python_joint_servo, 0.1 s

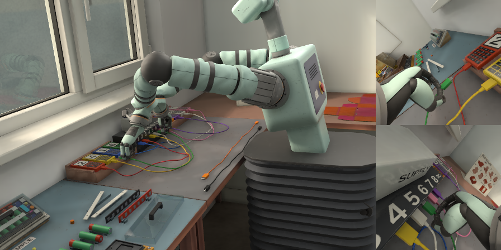R joints 112 11 -104 55 -129 123 -67, 575 -14 37, 7 1 -100, -1 -100 -1, 0, tips 14 34 91, 16 46 93, 6 38 53. L joints 116 69 -118 108 -134 106 -56, 523 341 69, 11 1 -99, 8 -100 0, 0, tips 15 -34 91, 16 -45 92, 6 -38 52. Torso joints 157. Base. Camera -233 1386 573, 43 -85 -30, -90 -42 -8
right.servo_j([1.946, 0.184, -1.819, 0.954, -2.249, 2.143, -1.167])
right.gripper.move(0.000)
right.move_thumb(0.014, 0.034, 0.091)
right.move_index(0.016, 0.046, 0.093)
right.move_middle(0.006, 0.038, 0.053)
left.servo_j([2.027, 1.201, -2.052, 1.881, -2.341, 1.848, -0.978])
left.gripper.move(0.000)
left.move_thumb(0.015, -0.034, 0.091)
left.move_index(0.016, -0.045, 0.092)
left.move_middle(0.006, -0.038, 0.052)
torso.move(0.157)
base.move(0.000, 0.000, 0.000)

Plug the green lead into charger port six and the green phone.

right.servo_j([1.945, 0.181, -1.821, 0.943, -2.249, 2.139, -1.173])
right.move_thumb(0.017, 0.050, 0.080)
right.move_index(0.019, 0.030, 0.081)
left.servo_j([2.026, 1.200, -2.052, 1.878, -2.341, 1.848, -0.979])
left.move_thumb(0.017, -0.049, 0.081)
left.move_index(0.019, -0.030, 0.081)
